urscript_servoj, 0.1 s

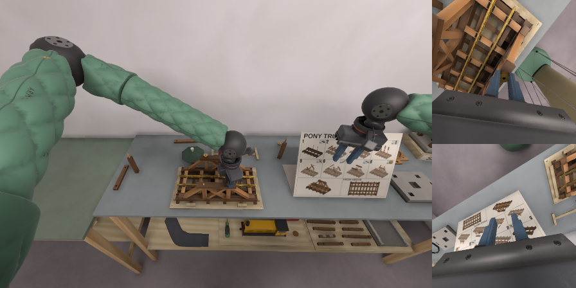R joints 111 82 -113 131 90 -86 64, 545 -427 1163, 0 0 -100, 25 97 0, 32. L joints 100 21 -118 124 83 -64 -147, 530 -44 1028, 0 0 -100, -94 -34 0, 18. Torso joints 837. Base. Head 1 43. Camera 145 -4 1601, 73 2 -69, 3 -100 0
servoj([1.9335, 1.4284, -1.9803, 2.2928, 1.5637, -1.4967, 1.1087]) # right
rq_move(181) # right
servoj([1.7411, 0.3699, -2.0609, 2.1714, 1.4520, -1.1252, -2.5729]) # left
rq_move(214) # left
set_torso([0.837])
set_base([0.000, 0.000, 0.0000])
set_head([0.0251, 0.7498])

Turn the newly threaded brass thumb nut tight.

servoj([1.7487, 0.3669, -2.0653, 2.1690, 1.4605, -1.1205, -2.8644]) # left
rq_move(179) # left
set_head([0.0226, 0.7494])
